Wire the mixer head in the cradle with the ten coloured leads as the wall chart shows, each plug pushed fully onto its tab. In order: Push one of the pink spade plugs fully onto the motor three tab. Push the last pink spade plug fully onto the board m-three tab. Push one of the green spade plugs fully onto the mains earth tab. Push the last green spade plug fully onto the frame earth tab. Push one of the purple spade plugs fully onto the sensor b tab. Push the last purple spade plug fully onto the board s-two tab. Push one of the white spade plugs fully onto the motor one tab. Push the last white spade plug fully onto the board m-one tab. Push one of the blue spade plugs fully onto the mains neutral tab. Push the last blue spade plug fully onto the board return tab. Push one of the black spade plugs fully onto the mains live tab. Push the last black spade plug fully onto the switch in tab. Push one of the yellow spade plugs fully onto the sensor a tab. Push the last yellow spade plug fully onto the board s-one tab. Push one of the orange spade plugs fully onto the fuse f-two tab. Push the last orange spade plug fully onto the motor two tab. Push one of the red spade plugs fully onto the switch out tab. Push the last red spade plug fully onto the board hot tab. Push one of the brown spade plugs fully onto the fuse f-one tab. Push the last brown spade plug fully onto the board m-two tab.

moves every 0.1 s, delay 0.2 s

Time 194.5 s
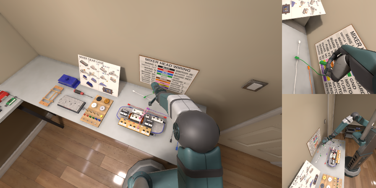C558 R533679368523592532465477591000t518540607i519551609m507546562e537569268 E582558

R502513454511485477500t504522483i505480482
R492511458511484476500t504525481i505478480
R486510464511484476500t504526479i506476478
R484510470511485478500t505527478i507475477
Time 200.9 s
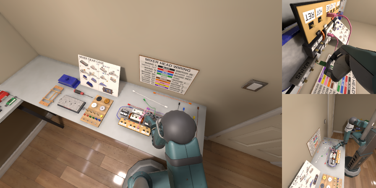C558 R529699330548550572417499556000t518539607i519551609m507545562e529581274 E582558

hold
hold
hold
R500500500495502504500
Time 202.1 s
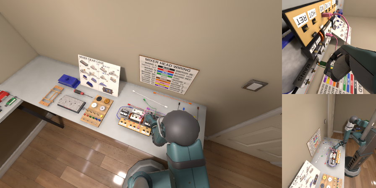C558 R529701330547560565420498560000t518539607i519551609m507545562e530579273 E582558

Rt502518488i503484487
Rt503520486i504482485
Rt504523484i505480483
Rt504525481i505478480
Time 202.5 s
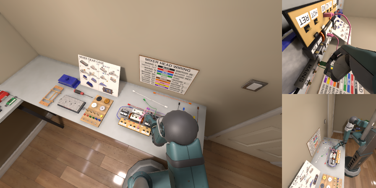C558 R529702330547559565420498560000t518539607i519551609m507545562e530580274 E582558

Rt504527479i506476478
R500502500t505528477i507475477
R500504499
R500506499
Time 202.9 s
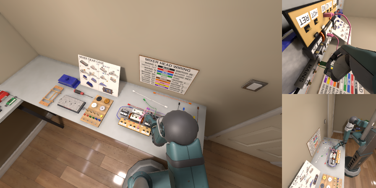C558 R529702330547560565420498560000t518540607i519551608m507545562e530580274 E582558

R500508499
R501510499
R501512499
R501513500t505527478
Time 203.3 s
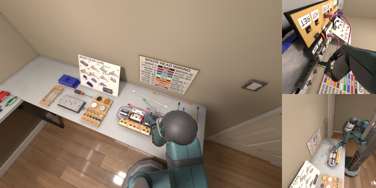C558 R529702330547559566420497560000t518540607i519551608m507545562e530581275 E582558

R502513501
hold
hold
R502514502
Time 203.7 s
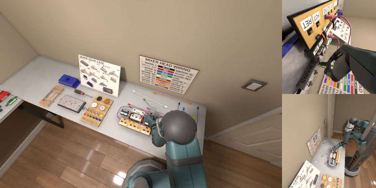C558 R529703330547559566420497560000t518540606i519552607m507545562e530581275 E582558

R503515502
R503515503i506475479
R503515502
hold
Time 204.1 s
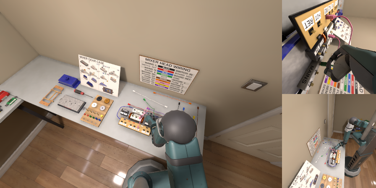C558 R529703330547559566420497560000t518540606i519552607m507545562e530582275 E582558

hold
R503517502t505526480
R503518503
hold
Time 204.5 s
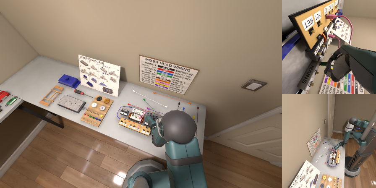C558 R529703331547559566420497560000t518541605i519552607m507545562e530582276 E582558

hold
R503517502
hold
hold
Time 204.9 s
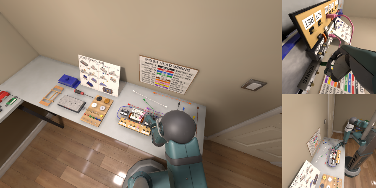C558 R529704331547559566420497560000t518541605i519552607m507545562e530582276 E582558

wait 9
R503512502
R503507502
R503498502
R503489501
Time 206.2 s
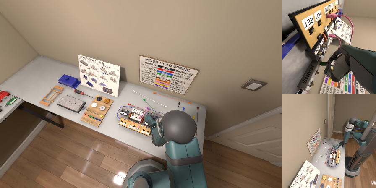C558 R529704331547560565420498560000t518540606i519552607m507545562e530582275 E582558

R501482500501500500500t505527478i506475478
R500479499t504525480i506477480
R499480498t505528476i506475476
R499486500t504525480i505477480
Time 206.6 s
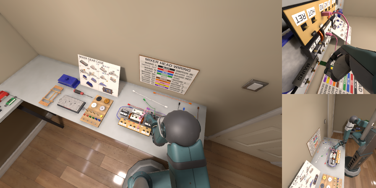C558 R529697330547560565420498560000t518540607i519551608m507545562e530575272 E582558

R500491501t504522484i505480484m500501498
R500494500t503518487i504483487
R500496499t502515490i503486490
Rm500500501
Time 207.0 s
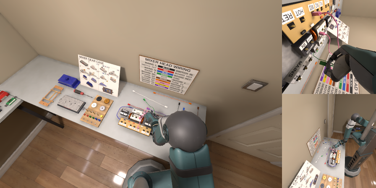C558 R529693330547560565420498560000t518540608i519551609m507546562e530572269 E582558

Rm500499501
R500501500
hold
Rm500500501
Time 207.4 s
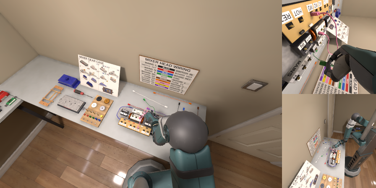C558 R529692330547560565420498560000t517539608i519551609m507545562e530571269 E582558

hold
hold
hold
hold
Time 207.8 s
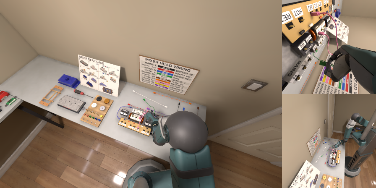C558 R529692330547560565420498560000t517539608i519551609m507545562e530571269 E582558

R500504500498502502500
R500508501496503505500
R501511501495503505500
R501513501496503504500
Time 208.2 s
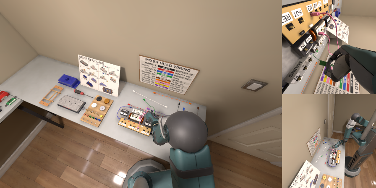C558 R529694330547562563421497561000t517539608i519551609m507545562e530571269 E582558

R500513500
R500511499
R499508500
R500507500
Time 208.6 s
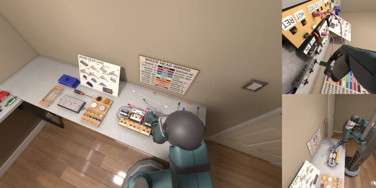C558 R529699330546567559423496564000t517539608i519551609m507545562e531574271 E582558

R500506500
R500505500
hold
R500502499499500500500t503518488i504484488
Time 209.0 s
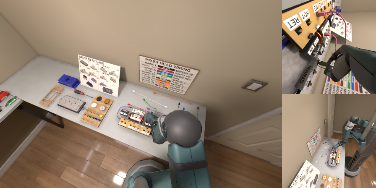C558 R529702330546567559423496564000t517539608i519551609m507545562e530577272 E582558

Rt503521485i504482485
Rt504523483i505480483
Rt505525480i506478480
Rt505527478i506476478
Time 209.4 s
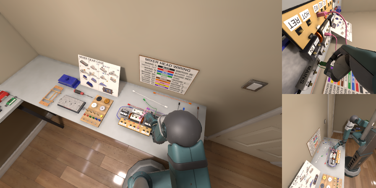C558 R529702330546567559423497564000t517539607i519551608m507545562e530577272 E582558

Rt505528477i506475477
R500504499
R500506499
R500508499
R501510500
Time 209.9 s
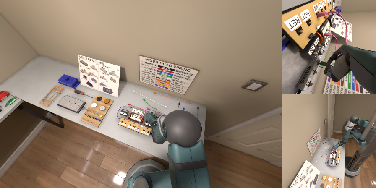C558 R529702330546567559423496564000t518540607i519551608m507545562e530577273 E582558

R501512500
R501513500
R501513499
hold
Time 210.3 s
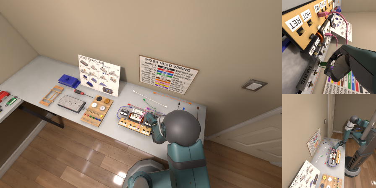C558 R529703331545567559423496564000t518540607i519551608m507545562e530578274 E582558

R502511501
hold
hold
R501510500
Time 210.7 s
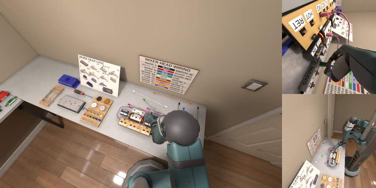C558 R529704330545567559423496564000t518540607i519551608m507545563e530579274 E582558

R501512500
R501513499
R501512499
R500508499
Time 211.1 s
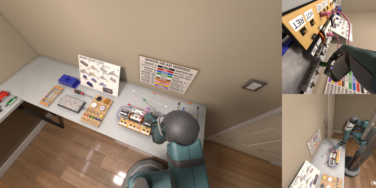C558 R529704331545567559423496564000t518540607i519551608m507545563e530580274 E582558

R500503500
R500500500
R500497500
R500497500
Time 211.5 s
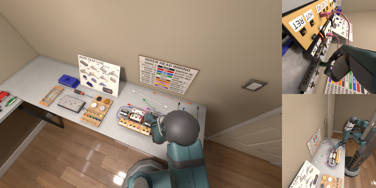C558 R529704330545567558423496564000t518540607i519551608m507545563e530579273 E582558

Rt505528476
R500499500i506475476
R500500500
hold
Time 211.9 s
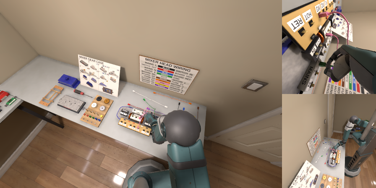C558 R529703330545567558423497564000t518540608i519551609m507545563e530578273 E582558

hold
R499500499i506476476
Rt503521484i504483484m500499503
Rt501505494i501499495m500498507
Rt500492500i498511499m500499507
R500500500t500490501i498513500m500500506
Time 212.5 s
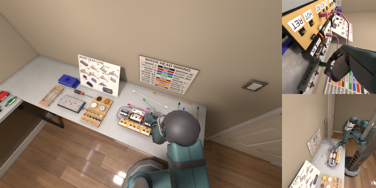C558 R529703330545567559423497564000t518540608i519551608m507545563e530578273 E582558

Rt500489501i498512501m499500506
Rt500495500i499505501m499500502
Rt500499499m500500502
R499499499i500499500m500500501
